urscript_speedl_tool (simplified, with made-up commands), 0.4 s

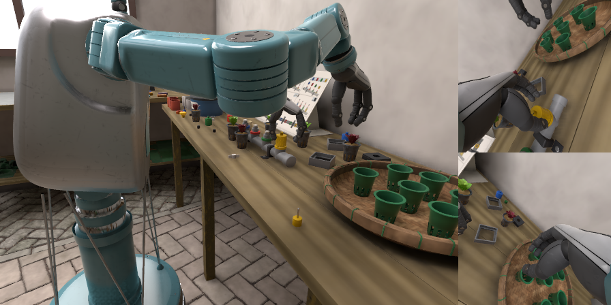R 279 145 628, 0 100 0, 93 0 36, 30, tips 15 24 125, 24 69 125, 6 69 125. L 174 234 784, 2 100 0, -99 2 12, 48, tips 11 -12 124, 24 -74 126, 7 -75 125. Base. Camera 1078, 0 34 94, 100 -1 0

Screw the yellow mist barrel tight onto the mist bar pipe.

right: speedl(in_tool([0.000, 0.000, 0.000, 0.00, 0.00, 0.00]), a=5)
right: rq_move(176)
right: set_thumb([0.000, 0.000, 0.000])
right: set_index([0.000, 0.000, 0.000])
right: set_middle([0.000, 0.000, 0.000])
left: speedl(in_tool([-0.039, 0.002, 0.000, 0.00, 0.00, 0.00]), a=5)
left: rq_move(176)
left: set_thumb([0.006, -0.014, -0.002])
left: set_index([0.000, 0.000, 0.000])
left: set_middle([0.000, 0.000, 0.000])
set_base([0.000, 0.000, 0.000])
